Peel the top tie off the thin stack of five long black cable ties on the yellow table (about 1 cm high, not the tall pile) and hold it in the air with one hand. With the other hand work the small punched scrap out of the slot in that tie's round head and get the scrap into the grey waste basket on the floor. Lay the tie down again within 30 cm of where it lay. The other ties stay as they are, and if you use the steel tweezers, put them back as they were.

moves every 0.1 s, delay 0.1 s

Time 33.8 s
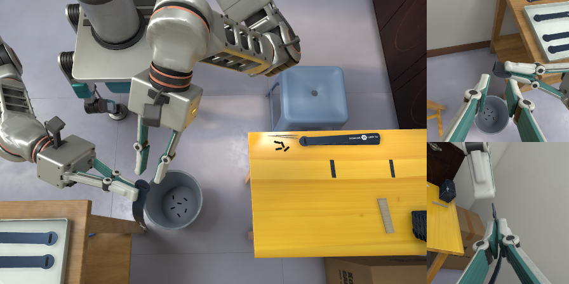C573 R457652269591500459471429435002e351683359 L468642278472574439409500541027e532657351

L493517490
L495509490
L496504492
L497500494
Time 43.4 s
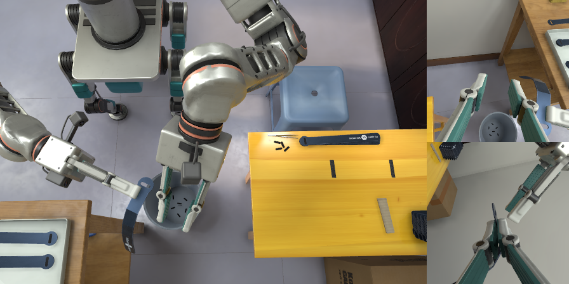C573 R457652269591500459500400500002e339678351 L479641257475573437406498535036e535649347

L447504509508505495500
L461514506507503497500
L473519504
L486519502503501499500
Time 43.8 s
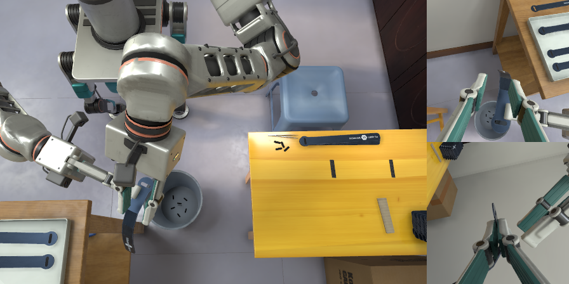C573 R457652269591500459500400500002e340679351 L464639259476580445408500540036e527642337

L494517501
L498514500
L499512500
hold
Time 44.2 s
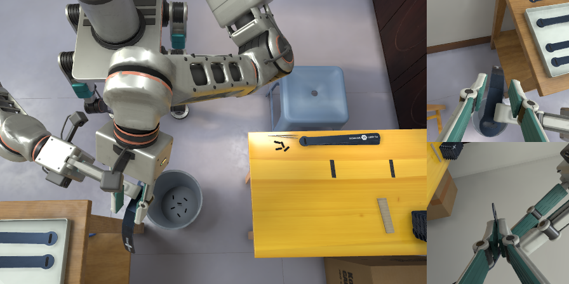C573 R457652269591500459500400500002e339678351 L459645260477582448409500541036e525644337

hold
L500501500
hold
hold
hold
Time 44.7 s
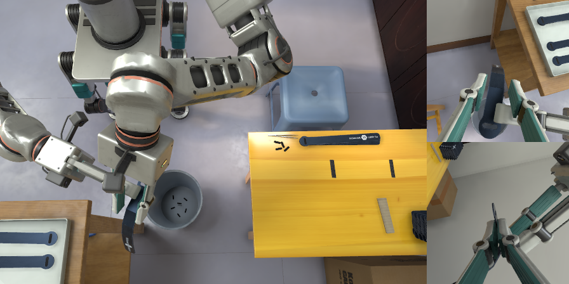C573 R457652269591500459500400500002e339678351 L458647260476582448409500541036e525645338

L500500500500500500485
hold
hold
hold
hold
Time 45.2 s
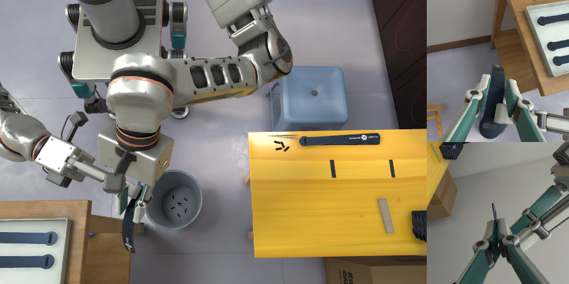C573 R457652269591500459500400500002e339679351 L459647260476582448409500541025e525645338

hold
R500500500500500500510
hold
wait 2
R495500503
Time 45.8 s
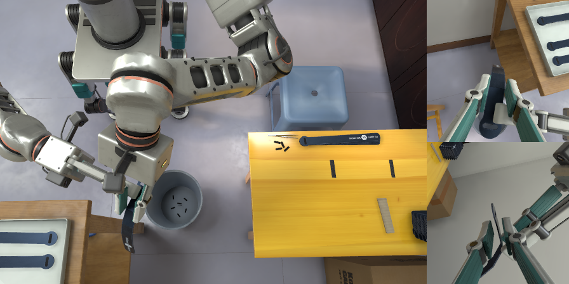C573 R457652269591500459500400500016e339679351 L458647260476582448409500541025e525645338

R485500507
R472500513 L503500500500498500500
R460500518 L509500501500495500500e503502503
R457500520500500500524 L518500502500491500500
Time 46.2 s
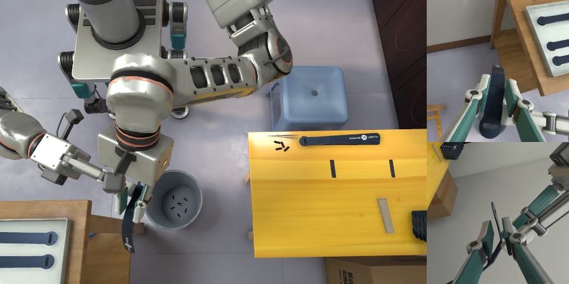C573 R453652271591500459500400500016e336680352 L459647260476582448409500541025e525645338

R461500519 L528500503500486500500
R472500514 L536500504500482500500
L543501504500478500500
R494500503 L546501505500477500500e523493512
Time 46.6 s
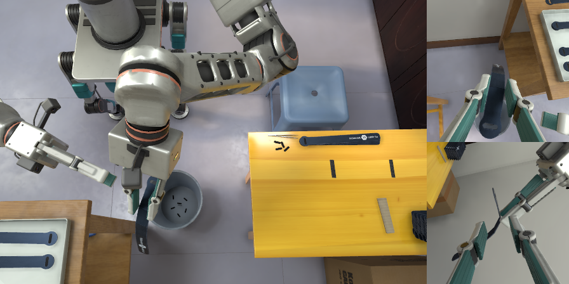C573 R441652276591501458501400500040e324682358 L466647261483582445404500529025e529645340

L548501505500476500500e522492511
L549501506500475500500e521491511
R500500500 L549501505500475499500e521489511
L549501505500475499500e520487511
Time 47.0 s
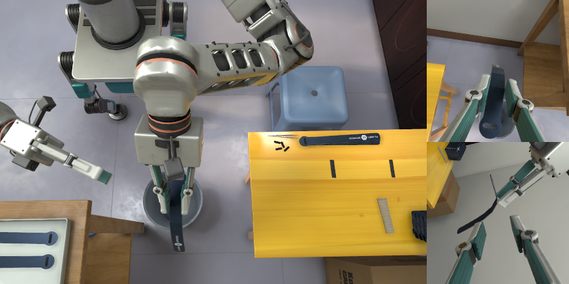C573 R439652277591500459500400500040e322682359 L481648262498582442400499503025e536642344

L549502506501475500500e519487510
L549503506501475500500
L549504506501475500500
L549504506500475499500
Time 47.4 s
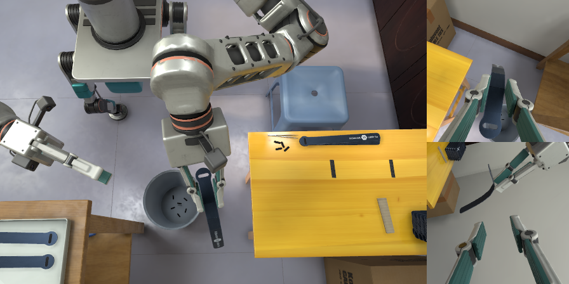C573 R439652277591500459500400500040e322682359 L497648264514582444403499475025e543639348

L548504506500475500500
L548506506500475500500
L549507506500475500500
L548507506500475500500e510491508
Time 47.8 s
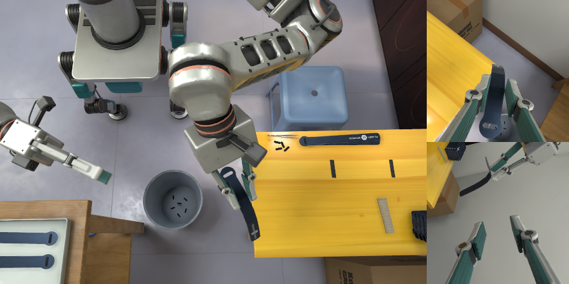C573 R439652277591500459500400500040e322682359 L513650266529582450414499449025e548634351

L548507506500475500500e509492507
L547508506501476500500e507493506
L548509506501475499500
L547509506500475499500
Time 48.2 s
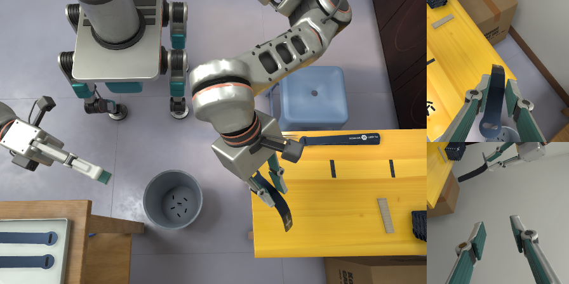C573 R439652277591500459500400500040e322682359 L528652268541582461432499427025e551631354

L547509507500475499500e510483505
L547510507500475500500
L547511507500476500500
L547512507500476500500
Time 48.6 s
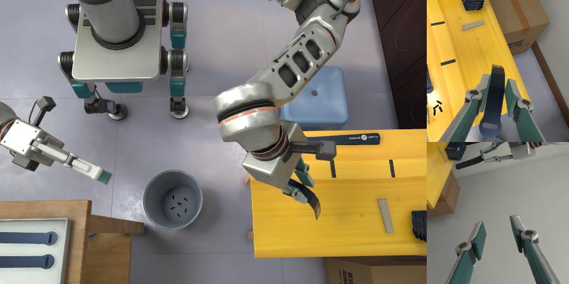C573 R439652277591500459500400500040e322682359 L544655271551582474455500411025e554627355

L546513506500476500500
L546515506500476500500
L547517507500476499500
L551521507499480499500
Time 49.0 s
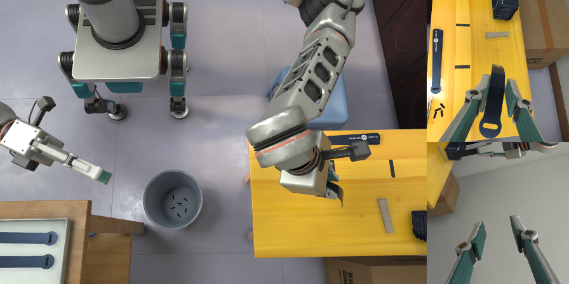C573 R439652277591500459500400500040e322682359 L559659273556582489481500402025e555625355

L554526507499487499500
L554535507
L550544507500498500500
L536553506e504521515
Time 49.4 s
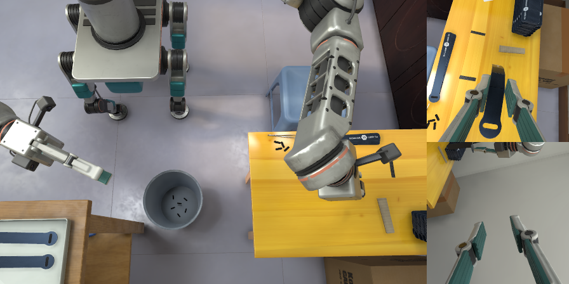C573 R439652277591500459500400500040e322682359 L576667275557582500499500400025e555627357

L517560504
L496564502
L480564500499501499500
L470562500
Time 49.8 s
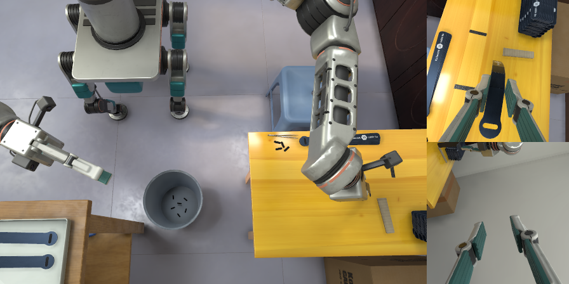C573 R439652277591500459500400500040e322682359 L584686277557582500500501400025e555634360

L465561500
L465558501
L469552500
L476545501
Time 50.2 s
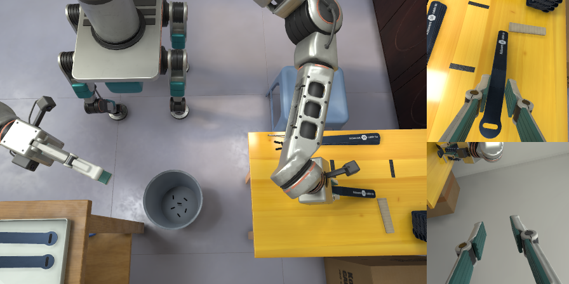C573 R439652277591500459500400500040e322682359 L574706277558582500499500400025e551643359

L482538501
L486530500
L491523500
L494515500
